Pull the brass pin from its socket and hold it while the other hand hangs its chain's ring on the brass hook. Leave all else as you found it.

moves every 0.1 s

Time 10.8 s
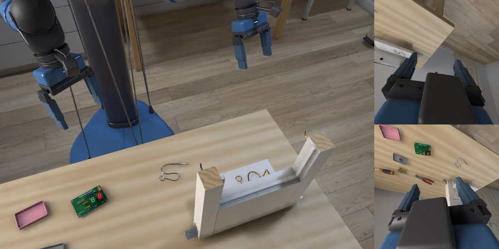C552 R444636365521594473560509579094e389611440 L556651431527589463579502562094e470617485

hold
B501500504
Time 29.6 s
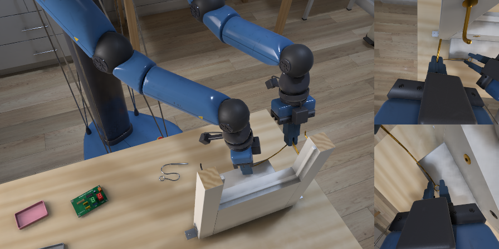C552 R547686358529596498495499400017e460617397 L574668368514594469403507475004e519618451

hold
R500502501501500500494
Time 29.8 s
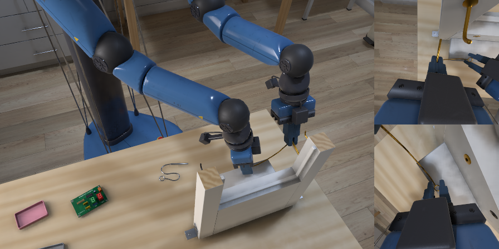C552 R547686358529596498495499400016e460617397 L574668368514594469403507475004e519618451

hold
hold
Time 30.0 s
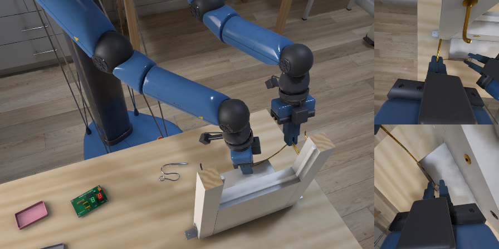C552 R547686358529596498495500400016e460616396 L574668368514594469403507475004e519618451

R501489501499498500500 L501498501
R503476502498496500500 L503496502
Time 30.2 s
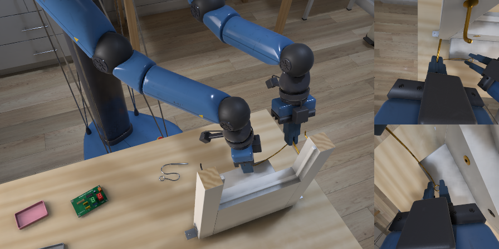C552 R547683359529596498497499400016e460617397 L575668368514594469403507475004e519618451

R509468503496490500500 L507494504501501499500
R513467505493484500500 L510492506501502498500
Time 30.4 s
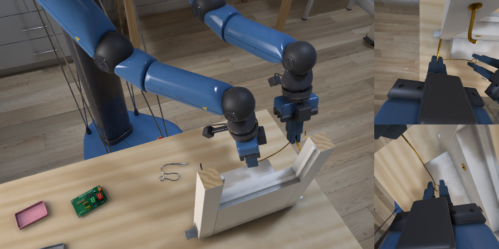C552 R550676359530595497506495400016e461617397 L577666369515594470403508477004e520618451

R517466506491481500500 L512492508501502497500
R518467507491479501500 L513491509501502497500
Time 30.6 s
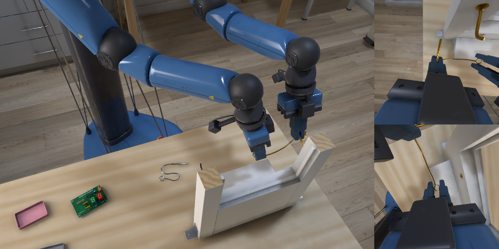C552 R554668361530595495521488403016e463615398 L579665371517594470403510478004e521617452

R520466507490478501500 L514491509501502498500
R520466507490478501500 L515491509501502498500
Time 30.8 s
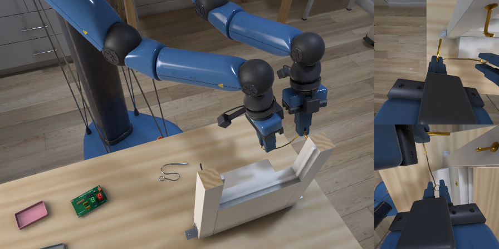C552 R557663362530595493533483407016e466612398 L582663373517594470403511479004e522617452

R519466507490479501500 L514492509502502497500
R519466506490479501500 L514491509502502497500
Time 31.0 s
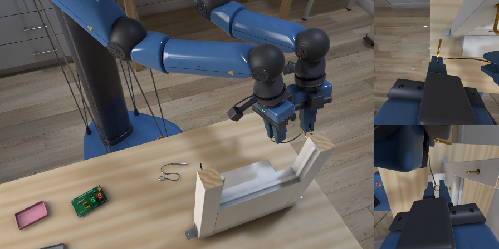C552 R562654364531595491552475418016e470609399 L586661375519594472403514482004e523617452

R519466507490479502500 L514491508501502497500
R519466506490479502500 L513491508501502498500
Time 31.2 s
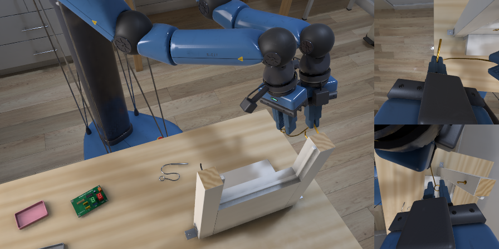C552 R566646365531594489565470430016e473605399 L589659377520594472403516483004e524616453

R518470501490479502500 L513492506502502498500
R517476494491481502500 L514493502501501498500
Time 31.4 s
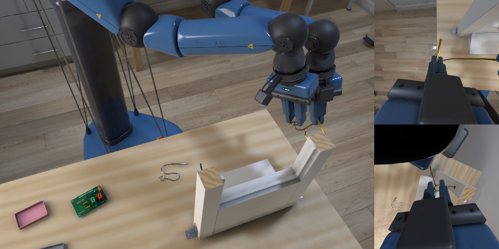C552 R570640365532594487575467443016e477600400 L592657378521594473403518485004e526615453

R514485487493486501500 L511495497501501498500
R510493484496490501500 L508497494
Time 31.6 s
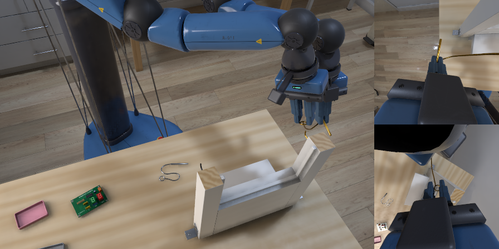C552 R573637362532594485581465452016e480595398 L594657377522594473403519485004e527613452

R505498488498495500500 L504498495
hold
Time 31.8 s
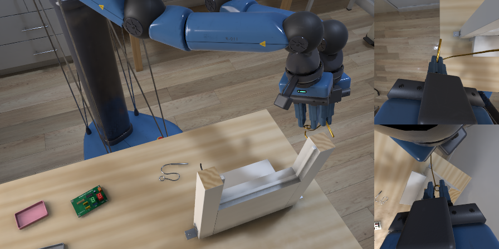C552 R574637359532593485582465455016e481591397 L595656376522594473403519486004e528612451

hold
hold
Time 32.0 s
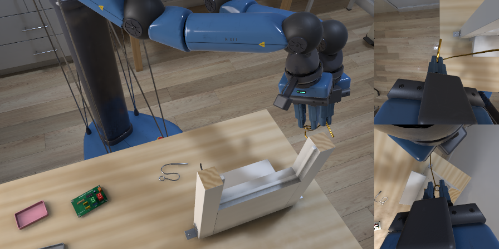C552 R574637360533593485582464455016e481592397 L595656376523594473403519485004e528612451

hold
hold
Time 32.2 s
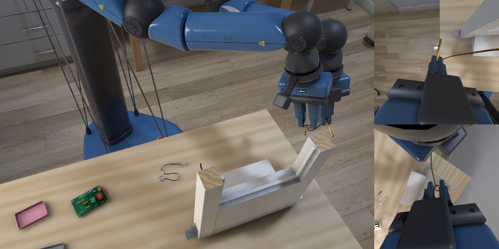C552 R574637360533593485582464455016e481592397 L595656376523594473403519485004e528612451

hold
hold
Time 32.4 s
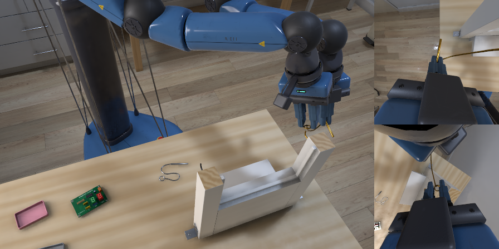C552 R574637360532593485582464455016e481592397 L595656376522594473403519485004e528612451

hold
hold
R500500500
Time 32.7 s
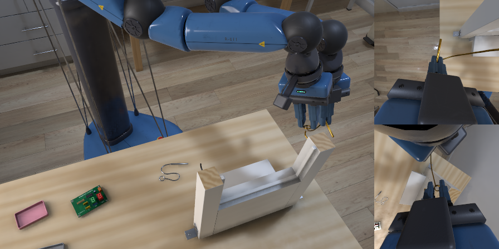C552 R574637360532593485582464455016e481592397 L595656376522594473403519485004e528612451

R500504499
R499508498
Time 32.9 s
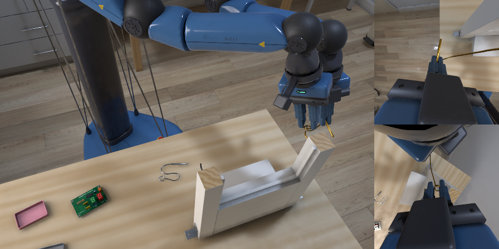C552 R574638360532593485582464455016e481592397 L595656376522594473403519485004e528612451

R499509499
R500508500
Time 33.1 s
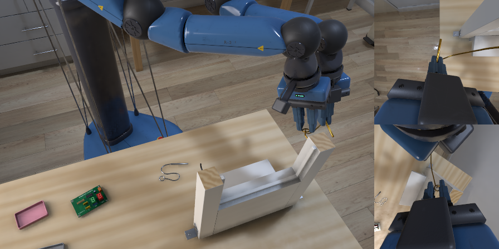C552 R574640359532593485582464455016e481592397 L595656376522594473403519485004e528612451

R500507500
R500507500
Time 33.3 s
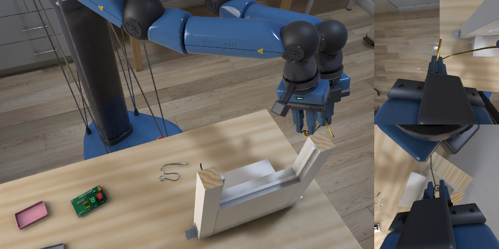C552 R574641359532593485582464455016e481592397 L595656376522594473403519485004e528612451

R500504500
hold
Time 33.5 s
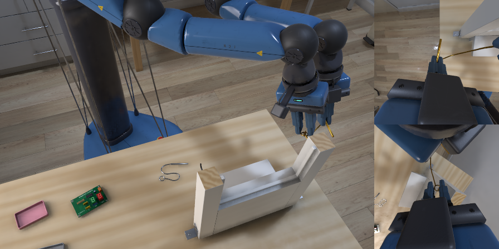C552 R574643359533593485582464455016e481592397 L595656376522594473403519485004e528612451

hold
hold
R500499500500500501510
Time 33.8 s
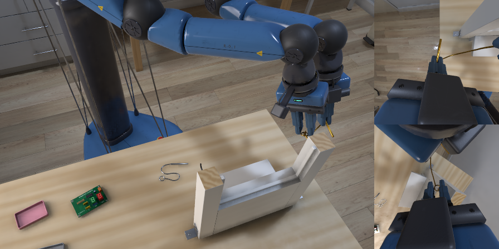C552 R574643359533593485582464455016e481592397 L595656376522594473403519485004e528612451

hold
hold
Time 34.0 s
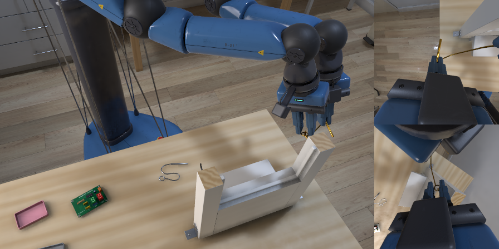C552 R574643359532594485582465455016e481591396 L595656376522594473403519485004e528612451

R499500501
hold
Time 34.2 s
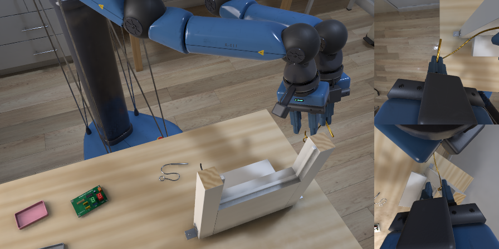C552 R574643359532594485582465455026e481591396 L595656376522594473403519485004e528612451

hold
R497493501 L499500500
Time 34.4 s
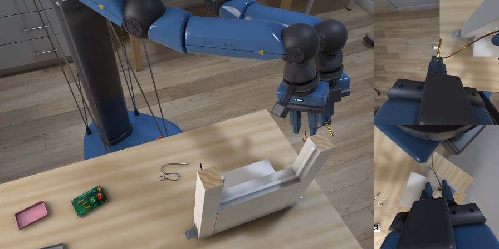C552 R574643359532594485582465455026e481591397 L595656376522594473403519485004e528612451

R492482503 L498502499
R482475505 L492508496500501500500
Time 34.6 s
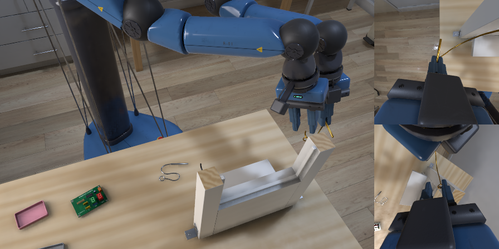C552 R573639360532594485582465455026e480594397 L595657376522594473403519485004e528612451

R471477507 L481519491500502500500
R465481507 L472527487499502501500
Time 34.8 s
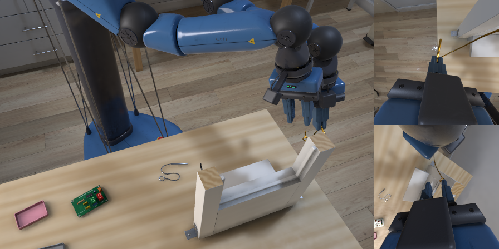C552 R567634361532594485582465455026e476600398 L591661374522594473403519487004e526613450

R466485505 L468530485499502501500
R471489504 L468531485
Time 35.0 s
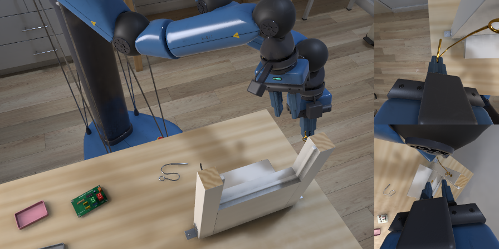C552 R561631362532593485582464455026e472606399 L586666372521594472402518488004e523615450

R478492503 L470530485499502500500
R485494502 L475526488499502501500
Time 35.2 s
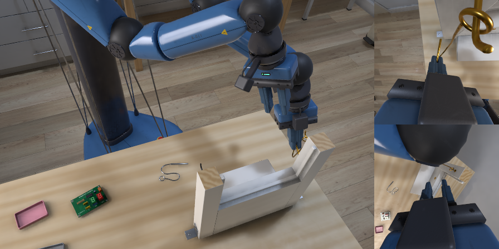C552 R554629363532593485582464455026e469609399 L577674368520594472402518490004e519617449

R490496501 L481520491
R494498501 L488512494500501500500
